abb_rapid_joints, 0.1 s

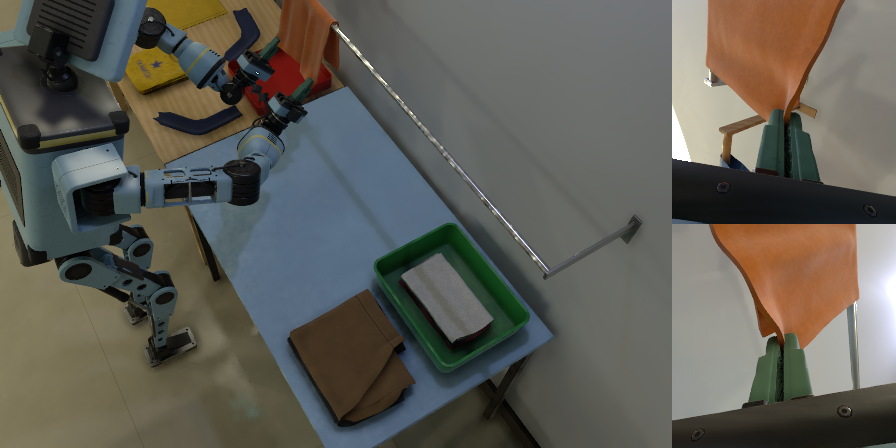R joints 96 21 -109 77 -54 -86 38, 679 -124 355, 78 -1 62, -62 1 78, 3. L joints 100 13 -119 72 -46 -89 41, 682 79 351, 79 -2 61, 61 1 -79, 3. Torso joints 467. Base. Camera 36 -1345 1730, 28 47 -84, 86 -52 -1
T_ROB_R: MoveAbsJ [95.5,20.8,-109.5,76.5,-54.3,-85.6,38.2], vmax, fine, tool0;
T_ROB_R: g_MoveTo 2.6;
T_ROB_L: MoveAbsJ [100.4,12.6,-119.2,72.3,-45.6,-89.1,41.4], vmax, fine, tool0;
T_ROB_L: g_MoveTo 2.7;
Set_torso [467.1];
Set_base [0.0,0.0,0.0];

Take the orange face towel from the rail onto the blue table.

T_ROB_R: MoveAbsJ [96.8,25.2,-108.0,88.1,-49.4,-85.1,31.3], vmax, fine, tool0;
T_ROB_R: g_MoveTo 0.3;
T_ROB_L: MoveAbsJ [102.7,17.1,-117.5,84.6,-41.1,-89.1,34.9], vmax, fine, tool0;
T_ROB_L: g_MoveTo 0.0;
Set_base [0.1,0.0,0.0];
